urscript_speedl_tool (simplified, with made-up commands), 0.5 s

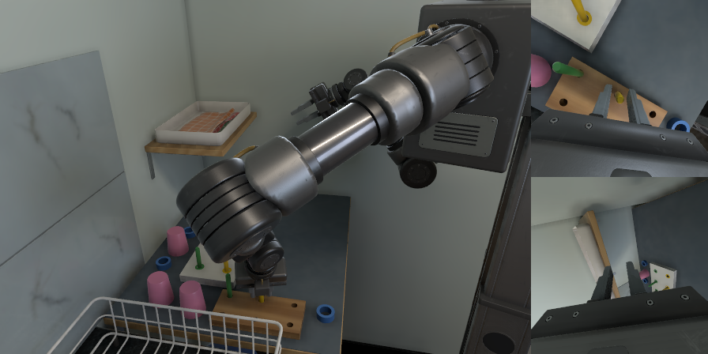R 89 359 1165, -84 50 20, 49 87 -11, 25. L -33 644 701, -4 92 40, 100 1 8, 28. Base. Camera 1531, -1 44 90, 100 3 0

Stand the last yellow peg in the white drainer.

right: speedl(in_tool([0.000, 0.000, 0.000, 0.00, 0.00, 0.00]), a=5)
right: rq_move(197)
left: speedl(in_tool([0.003, 0.001, -0.005, 0.00, 0.00, 0.00]), a=5)
left: rq_move(255)
set_base([0.000, 0.000, 0.000])
